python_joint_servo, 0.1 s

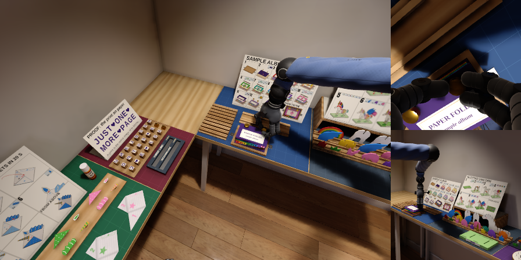R joints 89 40 -111 89 -68 -1 -73, 814 -296 837, 0 0 -100, -85 -53 0, 14, tips 0 -21 158, 15 16 160, -15 16 160. Torso joints 776. Base. Camera 136 0 1589, 66 6 -75, 9 -100 0
arm.servo_j([1.552, 0.696, -1.941, 1.552, -1.186, -0.015, -1.269])
arm.gripper.move(0.014)
arm.move_thumb(0.000, -0.021, 0.158)
arm.move_index(0.015, 0.016, 0.160)
arm.move_middle(-0.015, 0.016, 0.160)
torso.move(0.776)
base.move(0.000, 0.000, 0.000)

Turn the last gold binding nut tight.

arm.servo_j([1.527, 0.705, -1.889, 1.546, -1.220, -0.031, -0.860])
arm.gripper.move(0.001)
arm.move_thumb(0.000, -0.016, 0.156)
arm.move_index(0.015, 0.011, 0.157)
arm.move_middle(-0.015, 0.012, 0.158)
torso.move(0.772)
